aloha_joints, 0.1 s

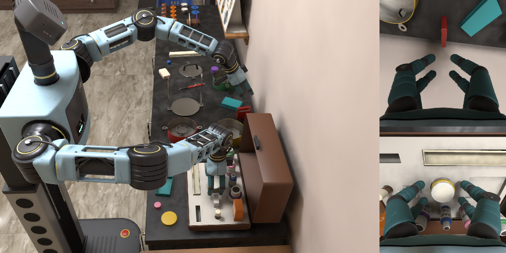R joints 96 15 -118 72 105 -67 -39, 538 -72 55, -1 1 -100, -1 100 1, 64, tips 19 -40 131, 19 40 131, -19 40 131, -19 -40 131. L joints 104 37 -123 64 -88 48 128, 698 318 147, 50 7 -86, -14 99 0, 26, tips 19 21 131, 19 -21 131, -19 -21 131, -19 21 131. Torso joints 709. Base. Camera 421 -831 1013, 3 74 -68, 100 -4 0
[1.818, 0.649, -2.145, 1.123, -1.530, 0.842, 2.240, 0.24, 0.019, 0.021, 0.131, 0.019, -0.021, 0.131, -0.019, -0.021, 0.131, -0.019, 0.021, 0.131, 1.675, 0.262, -2.054, 1.249, 1.841, -1.169, -0.674, 0.58, 0.019, -0.040, 0.131, 0.019, 0.040, 0.131, -0.019, 0.040, 0.131, -0.019, -0.040, 0.131, 0.709, 0.000, 0.000, 0.000]

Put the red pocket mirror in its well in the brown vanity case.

[1.747, 0.625, -2.152, 1.073, -1.540, 0.784, 2.247, 0.23, 0.019, 0.021, 0.131, 0.019, -0.021, 0.131, -0.019, -0.021, 0.131, -0.019, 0.021, 0.131, 1.765, 0.320, -2.070, 1.422, 1.850, -1.168, -0.560, 0.58, 0.019, -0.041, 0.131, 0.019, 0.041, 0.131, -0.019, 0.041, 0.131, -0.019, -0.040, 0.131, 0.710, 0.000, 0.000, 0.000]
